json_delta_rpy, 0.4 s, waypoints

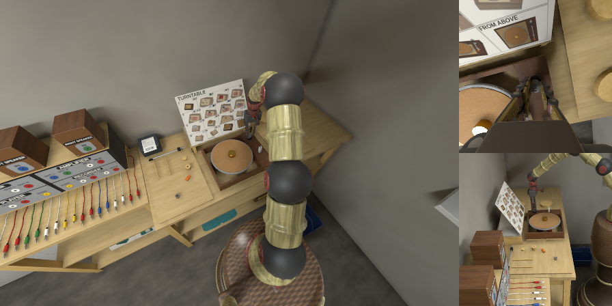R 661 -258 119, -1 0 -100, -17 -99 0, 21. Base. Camera 48 158 900, 54 -24 -81, -41 -91 0

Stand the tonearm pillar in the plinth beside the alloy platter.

{"arm": {"position": {"x": 0.0, "y": -0.3, "z": -7.7}, "grip": 0.09}}
